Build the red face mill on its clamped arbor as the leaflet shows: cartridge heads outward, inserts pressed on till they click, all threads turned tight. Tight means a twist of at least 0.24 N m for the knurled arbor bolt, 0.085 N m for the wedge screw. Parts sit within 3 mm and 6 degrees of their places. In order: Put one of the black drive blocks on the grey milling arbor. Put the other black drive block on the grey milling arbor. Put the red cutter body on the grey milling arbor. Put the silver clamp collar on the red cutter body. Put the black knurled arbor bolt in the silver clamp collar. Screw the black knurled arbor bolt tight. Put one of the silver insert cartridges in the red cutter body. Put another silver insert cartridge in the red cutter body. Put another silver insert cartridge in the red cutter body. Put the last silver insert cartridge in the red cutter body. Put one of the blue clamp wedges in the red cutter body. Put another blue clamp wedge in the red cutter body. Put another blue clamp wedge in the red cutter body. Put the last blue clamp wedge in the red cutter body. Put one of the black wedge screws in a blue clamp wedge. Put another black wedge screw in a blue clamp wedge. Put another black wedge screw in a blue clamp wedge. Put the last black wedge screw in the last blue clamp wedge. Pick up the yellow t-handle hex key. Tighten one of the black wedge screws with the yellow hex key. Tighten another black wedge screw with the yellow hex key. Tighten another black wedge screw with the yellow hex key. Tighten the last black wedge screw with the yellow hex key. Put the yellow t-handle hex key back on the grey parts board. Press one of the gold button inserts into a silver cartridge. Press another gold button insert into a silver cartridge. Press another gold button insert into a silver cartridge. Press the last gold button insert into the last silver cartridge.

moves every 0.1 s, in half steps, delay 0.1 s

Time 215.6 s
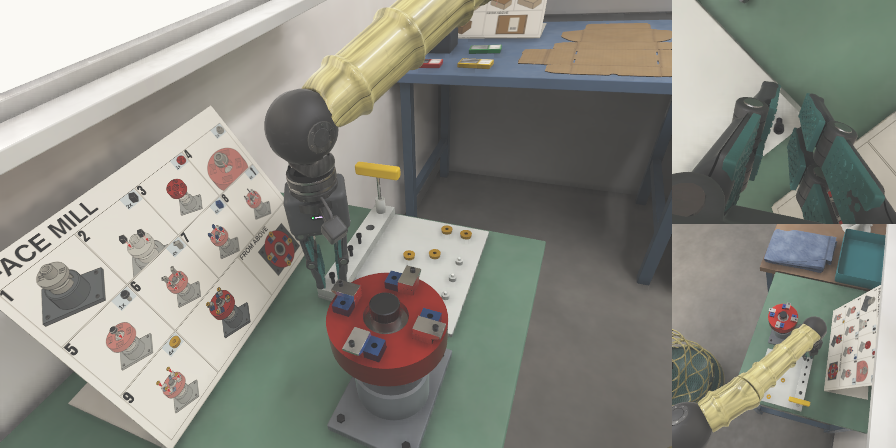C538 R482611367500600500400500494019e578517430

R498526499
R498528499
R498518500
R500510500
R502504500
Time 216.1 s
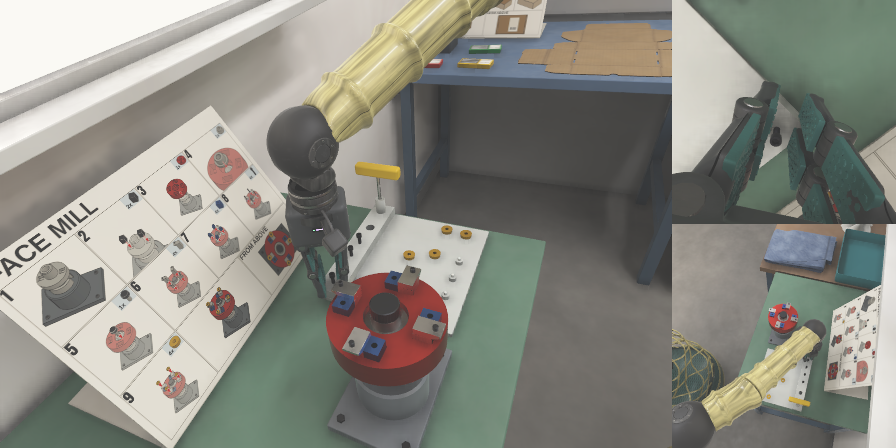C538 R482617367500600500400500494019e577520429

hold
hold
R500498500500500500481
hold
hold
hold
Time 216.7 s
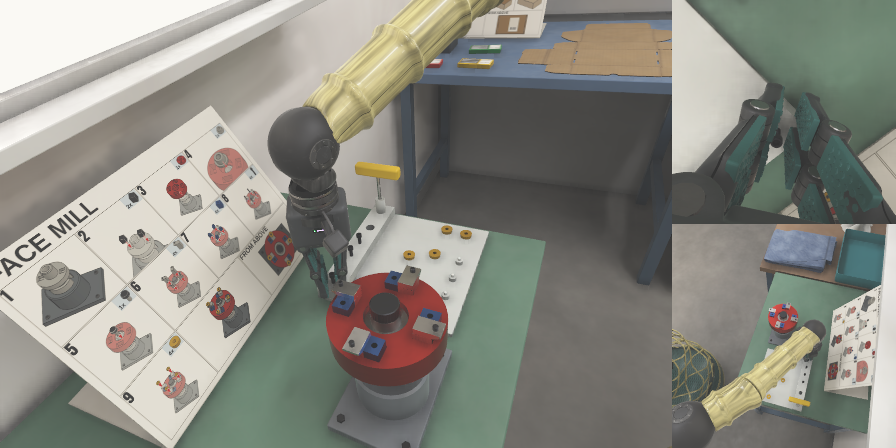C538 R482617367500600500400500494008e577520429

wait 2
R500492500
R500484500
R501474498
R501466498e507488504
R500448500e510482506
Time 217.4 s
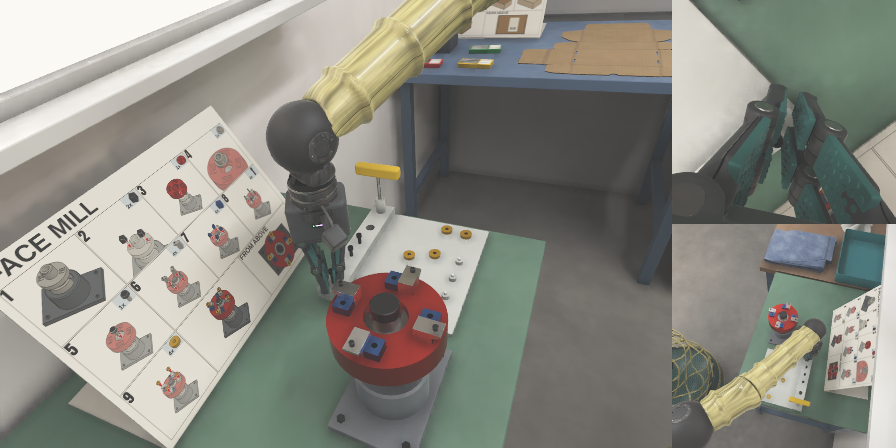C538 R482613367500600500400500494008e578517429

R500428500e513468503
R499406496500502500500e516456498
R502392489500504500500e515450492
R504394466500512500500e510446479
R506406439500522500500e502446463
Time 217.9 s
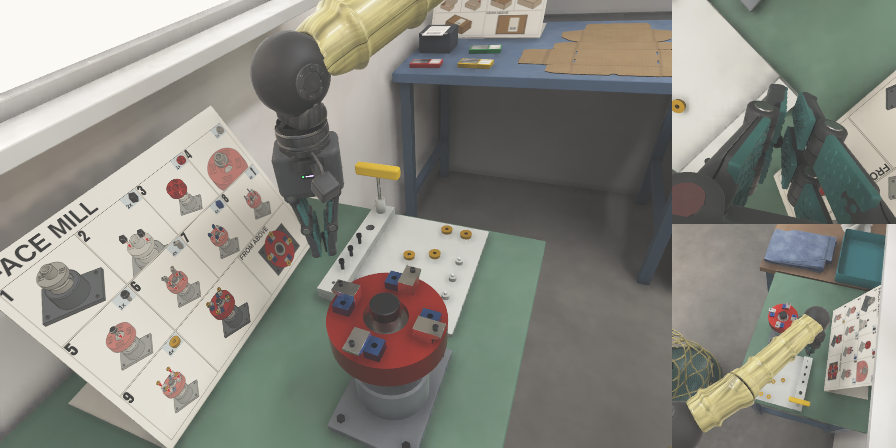C538 R482586364499600500400499498008e582505428

R509428416500530500500e492452446
R513444398500536498500e489456437
R514452394500538500500e486460431
R513456394500538500500e488464431
R514478400500536500500e487474433
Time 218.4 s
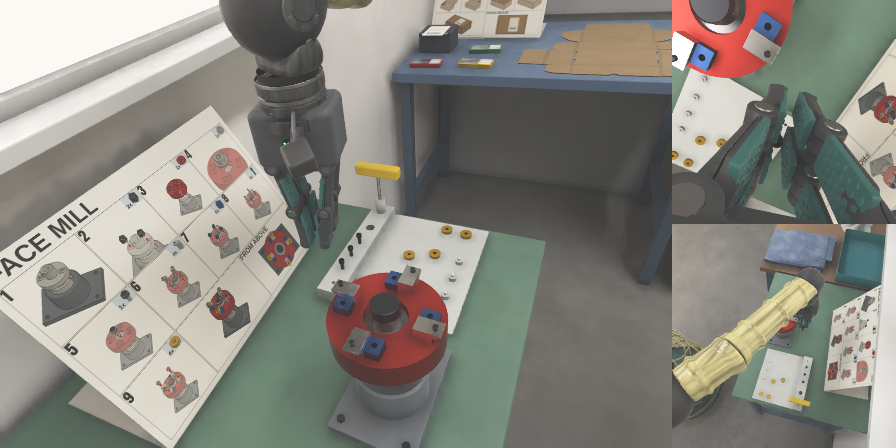C538 R485572341500600501404499528008e579493411

R511504415500530500500e485486444
R507534449498518500500e485504469
R502546483498506500500e488518494
R500534502e493516504
hold
